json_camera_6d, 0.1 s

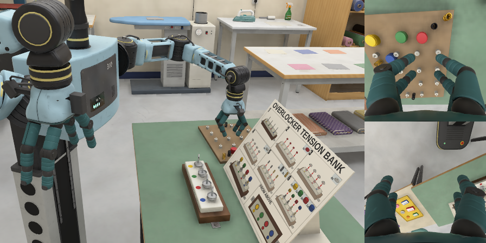R -205 61 566, -5 90 44, 28 -41 87, 112, tips 19 -66 131, 19 66 131, -19 66 131, -19 -66 131. L 183 36 1273, -6 90 43, -98 3 -19, 36, tips 18 26 131, 19 -26 131, -19 -26 131, -19 26 131. Base. Camera 660, 5 -90 -44
{"right": {"position": [-0.205, 0.061, 0.566], "rotation": [-0.959, -0.164, 0.231, 0.279, -0.409, 0.869], "gripper": 0.112, "thumb": [0.019, -0.066, 0.131], "index": [0.019, 0.066, 0.131], "middle": [-0.019, 0.066, 0.131], "ring": [-0.019, -0.066, 0.131]}, "left": {"position": [0.183, 0.036, 1.273], "rotation": [0.182, 0.430, -0.884, -0.982, 0.029, -0.188], "gripper": 0.036, "thumb": [0.018, 0.026, 0.131], "index": [0.019, -0.026, 0.131], "middle": [-0.019, -0.026, 0.131], "ring": [-0.019, 0.026, 0.131]}, "base": [0.000, 0.000, 0.000]}

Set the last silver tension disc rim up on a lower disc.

{"right": {"position": [-0.205, 0.061, 0.566], "rotation": [-0.959, -0.164, 0.231, 0.279, -0.409, 0.869], "gripper": 0.112, "thumb": [0.019, -0.066, 0.131], "index": [0.019, 0.066, 0.131], "middle": [-0.019, 0.066, 0.131], "ring": [-0.019, -0.066, 0.131]}, "left": {"position": [0.243, 0.028, 1.333], "rotation": [0.182, 0.435, -0.882, -0.982, 0.039, -0.184], "gripper": 0.036, "thumb": [0.018, 0.026, 0.131], "index": [0.019, -0.026, 0.131], "middle": [-0.019, -0.026, 0.131], "ring": [-0.019, 0.026, 0.131]}, "base": [0.000, 0.000, 0.000]}
